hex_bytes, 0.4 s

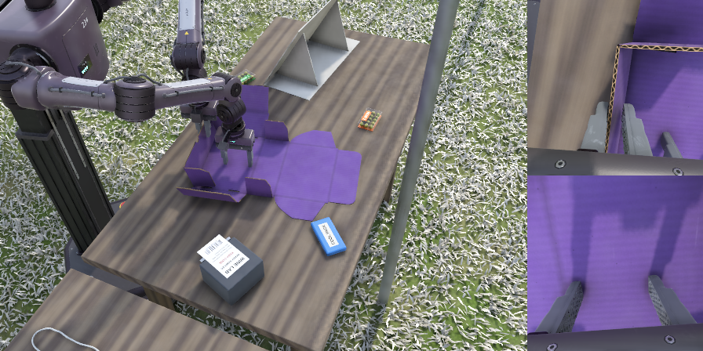R -144 1141 1134, 0 100 0, -98 0 21, 69. L -250 1092 1221, 0 100 0, 98 0 -20, 14. Base. Camera 1156, -4 73 68, 100 6 0

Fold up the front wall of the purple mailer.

8008008008008008005DE8018049F6800800800DFD800800800
